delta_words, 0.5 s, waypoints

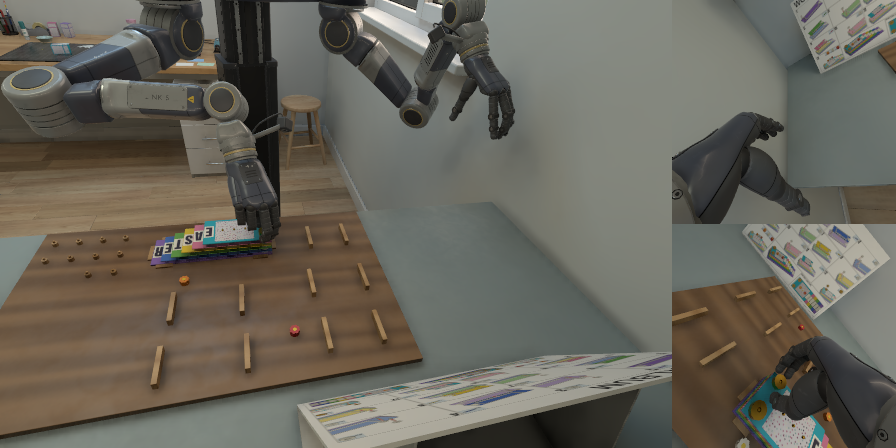R -110 439 531, -2 100 0, 52 1 -86, 27, tips 15 26 124, 24 68 126, 6 67 125, -10 40 66, -21 38 59. L 332 279 746, 3 100 -3, -56 4 83, 96, tips 15 12 123, 21 -106 124, 4 -106 125, -13 -107 122, -28 -104 102. Base. Camera 1311, 5 62 79, 100 -8 0

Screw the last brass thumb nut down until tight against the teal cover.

R left 1 up 1 near 1 ccw 46 close 1t500500500i500500500m500500500r500500499l500500500 L right 0t500500500 B500500500
